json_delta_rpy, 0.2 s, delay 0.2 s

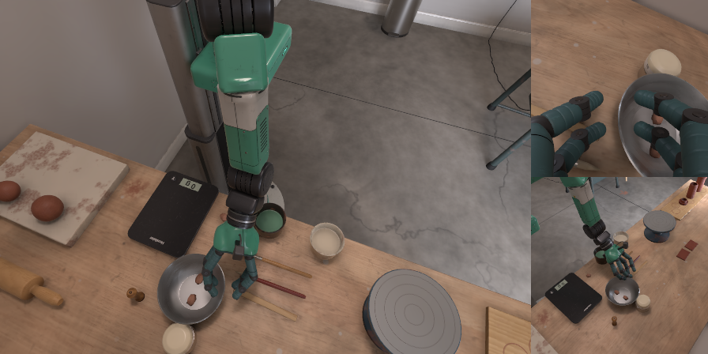R 274 -566 81, 5 -74 -67, -92 -29 26, 30, tips 18 -23 147, 18 23 146, -18 23 146, -18 -23 147. Camera 402 -653 749, -19 48 -86, 93 37 0

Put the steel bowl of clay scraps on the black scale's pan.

{"arm": {"position": {"x": -3.5, "y": -0.6, "z": -12.8}, "grip": 0.16, "thumb": {"thumb_x": 0.0, "thumb_y": 5.2, "thumb_z": 0.0}, "index": {"index_x": 0.0, "index_y": -5.5, "index_z": 0.3}, "middle": {"middle_x": 0.0, "middle_y": -5.5, "middle_z": 0.3}, "ring": {"ring_x": 0.0, "ring_y": 5.5, "ring_z": 0.3}}}
